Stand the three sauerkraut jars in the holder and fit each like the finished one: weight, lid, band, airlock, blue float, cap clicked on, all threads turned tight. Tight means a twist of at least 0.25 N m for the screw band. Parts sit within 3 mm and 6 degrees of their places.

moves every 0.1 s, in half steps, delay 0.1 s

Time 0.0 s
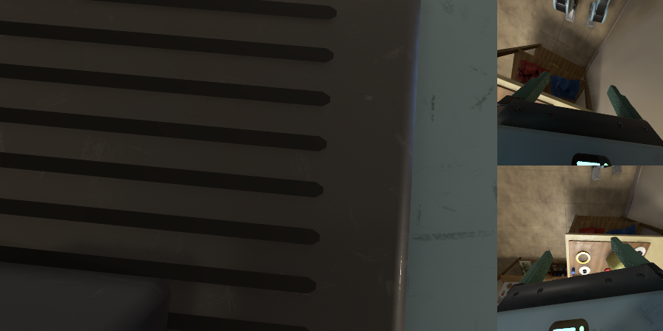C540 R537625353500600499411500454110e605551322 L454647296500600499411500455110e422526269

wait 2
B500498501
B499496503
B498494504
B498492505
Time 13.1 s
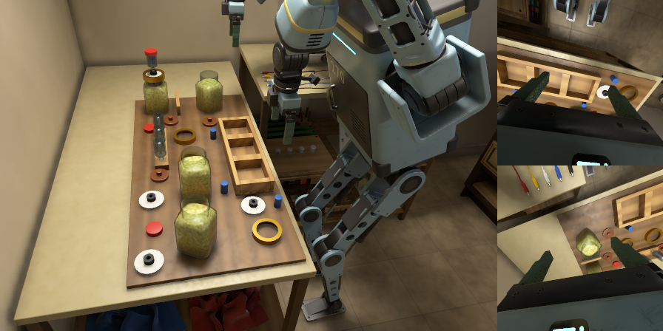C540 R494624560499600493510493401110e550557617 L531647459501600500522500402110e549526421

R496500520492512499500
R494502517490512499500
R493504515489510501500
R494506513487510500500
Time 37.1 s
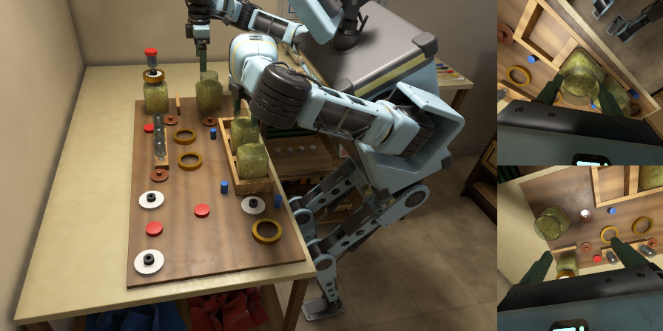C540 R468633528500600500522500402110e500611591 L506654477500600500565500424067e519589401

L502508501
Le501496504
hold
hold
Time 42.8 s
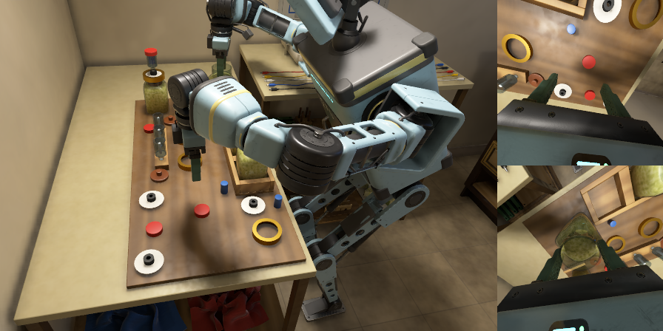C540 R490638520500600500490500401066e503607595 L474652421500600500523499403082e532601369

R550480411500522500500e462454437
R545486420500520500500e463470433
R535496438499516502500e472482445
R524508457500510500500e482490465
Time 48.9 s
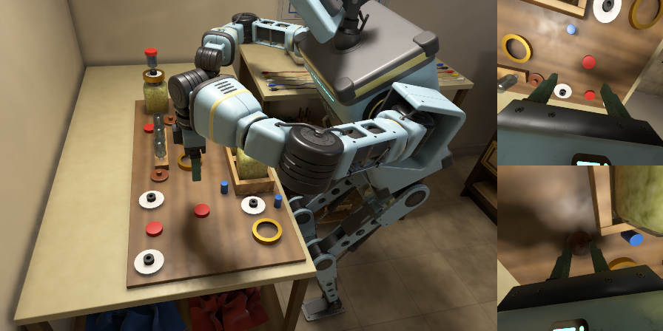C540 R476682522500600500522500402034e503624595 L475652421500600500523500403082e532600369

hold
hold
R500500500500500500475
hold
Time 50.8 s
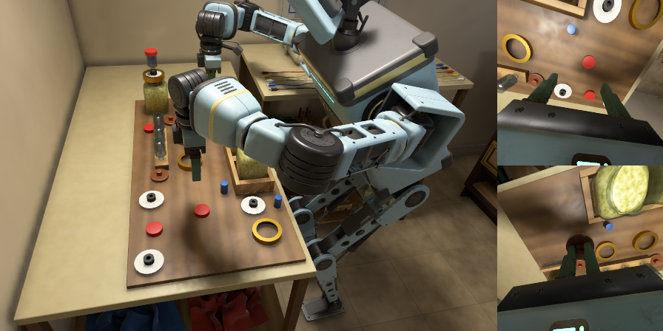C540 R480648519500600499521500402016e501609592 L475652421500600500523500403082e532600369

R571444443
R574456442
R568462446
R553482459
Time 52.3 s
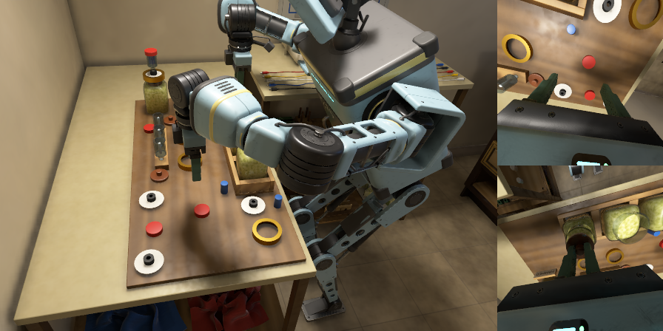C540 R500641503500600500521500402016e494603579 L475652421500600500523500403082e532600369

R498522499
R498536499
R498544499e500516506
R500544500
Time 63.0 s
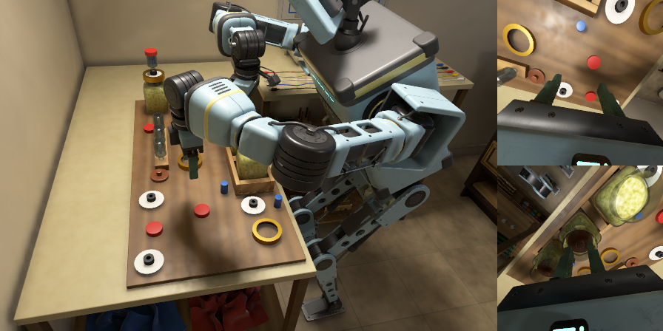C540 R503645479500600500474500403035e487602553 L469656426501600500542500409062e528602374

R438464568500482500500e515492576 L462526532499464502500
R429476576500480500507 L464526532500464500494
R427482581500480500500 L464524532502464501500
R427482581502482501507e525504573 L465524531501464503493
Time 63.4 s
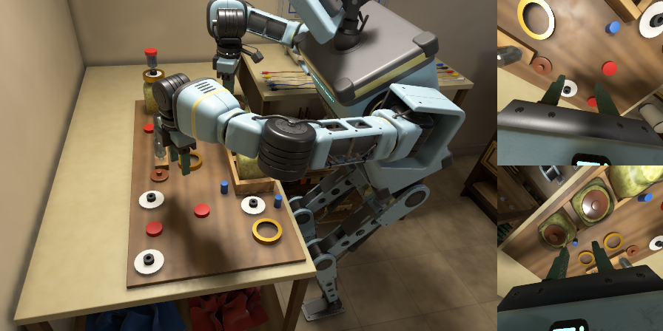C540 R489640494500600499487500401043e490602570 L462661433501600500563500422056e522605384

R428482580502482501500e526494561 L465526531499464502500
R428482580500482500507e529494560 L465526531499464502493
R425484581500480500500e526494549 L462524532499466502500
R425484581502480501507e523494539 L464526532500466500494
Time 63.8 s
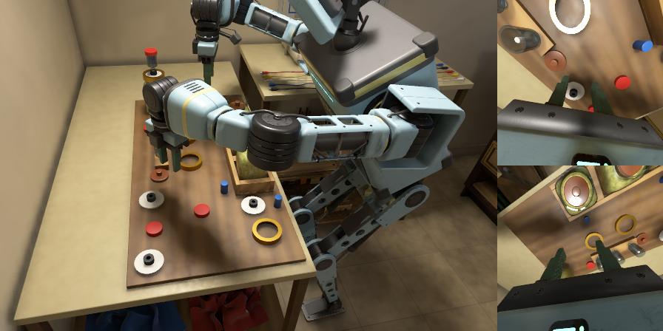C540 R472636512501600500501500400057e496601583 L454667440500600500581500442042e517608395

R426484579501480503500e522494535 L464526532500464500500
R428486578499482502506 L465524531499466502500
R431490576500482500500 L467524529499470502500
R435494571502482501500 L471518524499478502500
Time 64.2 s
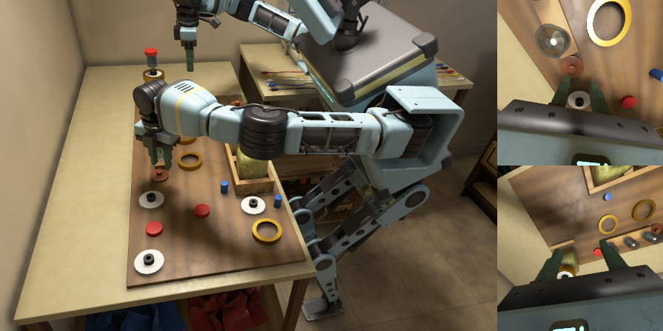C540 R454633531501600500517499401070e500601589 L446673448500600500594500467036e513613409

R448504555501486503500 L483518513500488500500
R465510537499492502500 L495514503
R484508518 L501508498
L500502500
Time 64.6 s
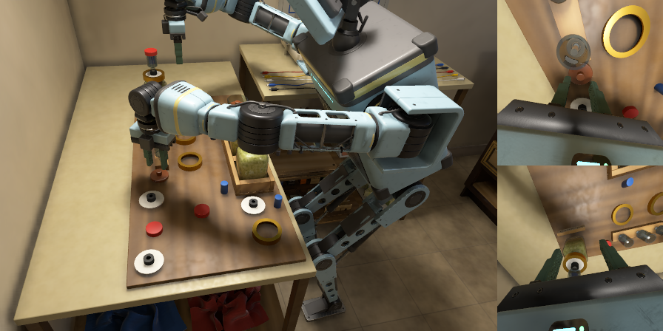C540 R448634538500600499522499402070e501603590 L444675449500600500595500470036e513615413

R501500498502500501500
hold
hold
hold
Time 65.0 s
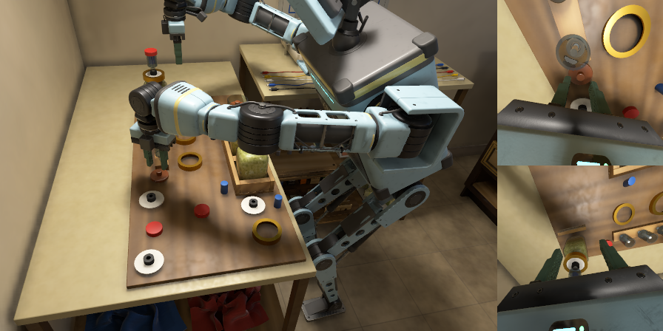C540 R448634538500600500522500402070e501603590 L444675449500600500595500470036e513615413

L502518501
L501534503
L501538503
L499528502
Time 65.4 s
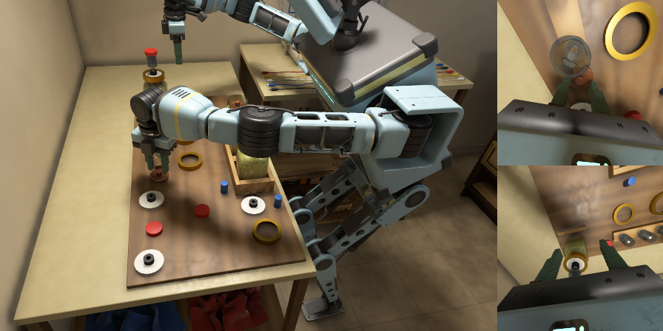C540 R448634538500600500522500402070e501603590 L444681449500600500595500470036e513618414

L500516500
L500506500
hold
L500500500500500500474
hold
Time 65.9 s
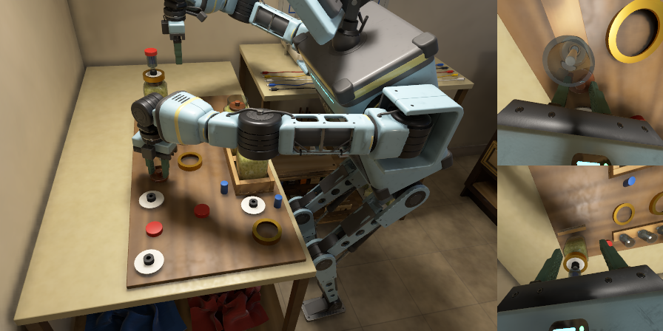C540 R448634538500600500522500402070e501603590 L444683449500600500595500470035e513619414

hold
hold
hold
hold
L500480500500500500493
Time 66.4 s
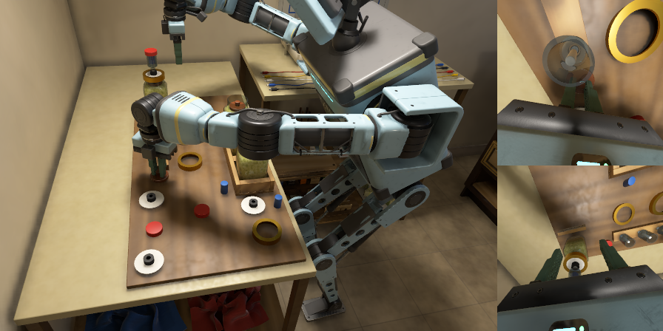C540 R448634538500600500522500402070e501603590 L444683449500600500595500470016e513619414

L500458500
L502432501
L506416502
L525408500
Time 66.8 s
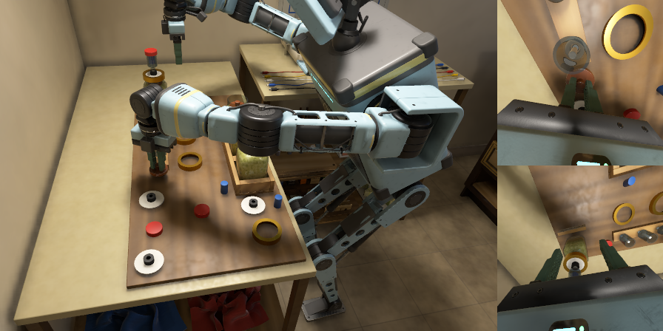C540 R448634538500600500522500402070e501603590 L445672449500600500595500470016e513612412

L548412501
Re502500501 L571426500e522442427
L590442500e527450423
L601454499e531460424
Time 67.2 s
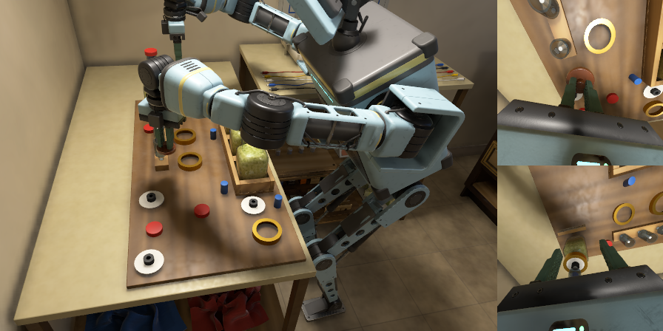C540 R448634538500600500522500402070e501602590 L459653449499600500595501470016e517600397

L603462500e532466433
L604468502e531472443
L606470503e531474451
L607470501e531474456
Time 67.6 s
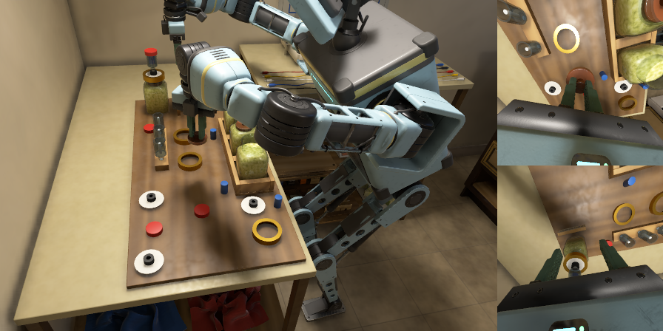C540 R448634538500600500522500402070e501602590 L479646449499600500595501470016e525593384

L607470501e533474458
L601472501e530476466
L594474501e528476473
L575480501e521482480
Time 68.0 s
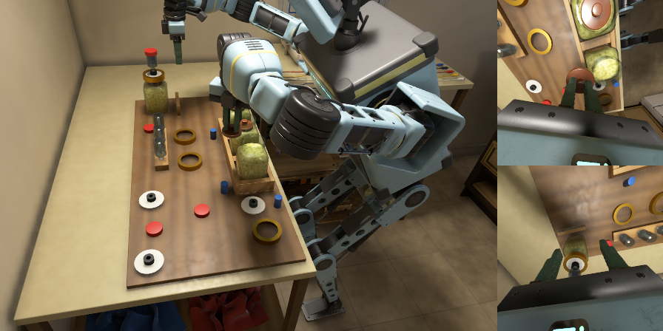C540 R448634538500600500522500402070e501602590 L502639449499600500595501470016e531587377

L554488503e514486488
L528504503
L508518501
L500520500
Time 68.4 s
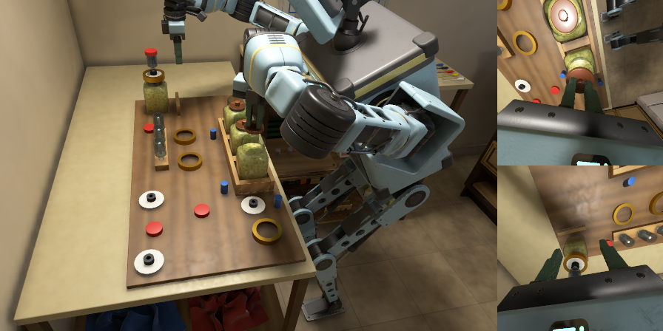C540 R448634538500600500522500402070e501602590 L512639449500600500595500470016e533586375

L500512500
L500504500
hold
hold
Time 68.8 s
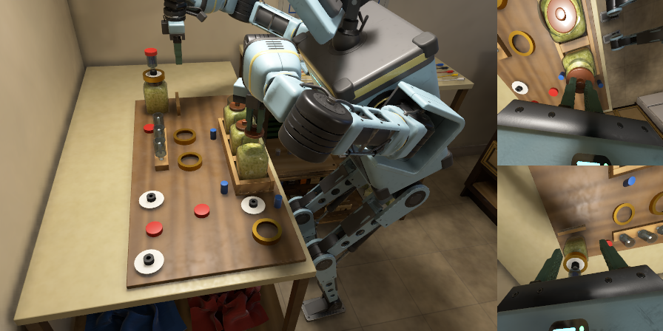C540 R448634538500600500522500402070e501602590 L512640449500600500595500470016e533587375

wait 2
L500510500
L500522500
L500538500
L500546500
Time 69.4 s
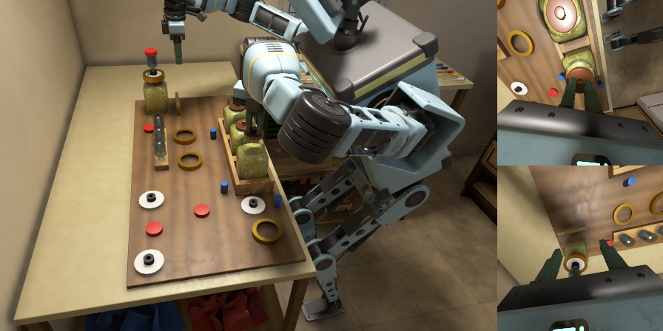C540 R448634538500600500522500402070e501602590 L512645449500600500595500470016e532589375

L500544500
L500536500
L500522500
L500512500
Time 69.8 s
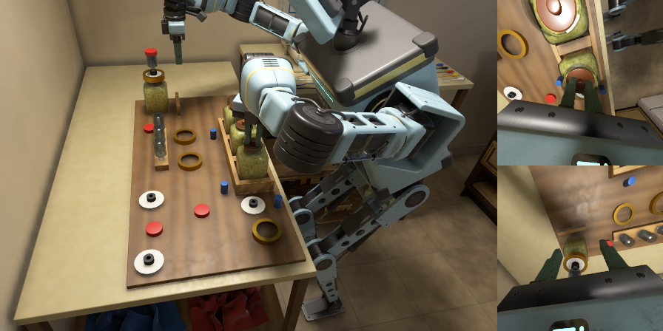C540 R448634538500600500522500402070e501602590 L512653449500600500595500470016e530594374

hold
hold
L500500500
hold
L500500500500500500510
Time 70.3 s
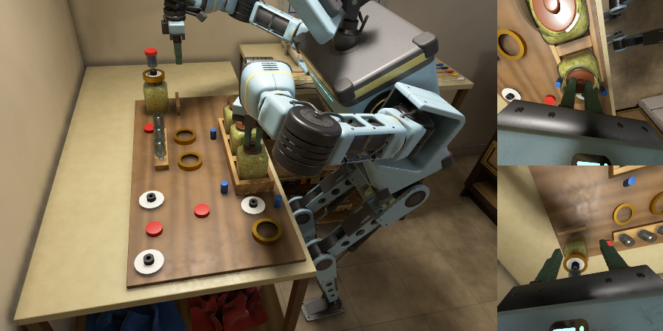C540 R448634538500600500522500402070e501602590 L512654449500600500595500470016e530594374

L500500500500500500508
hold
hold
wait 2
L500478500
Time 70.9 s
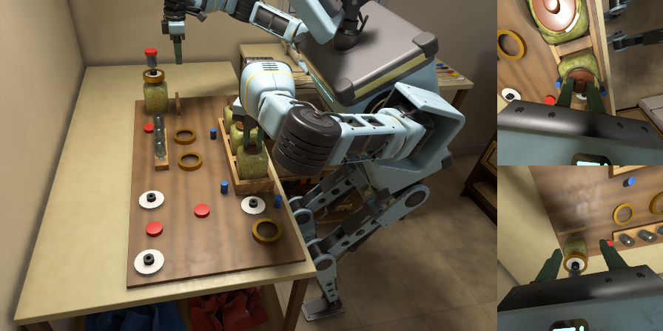C540 R448634538500600500522500402070e501602590 L512654449500600500595500470024e530594374

L501458498500498500503e511472497
L502454482500484500500
L502462461500472500505
L504478442502466501500
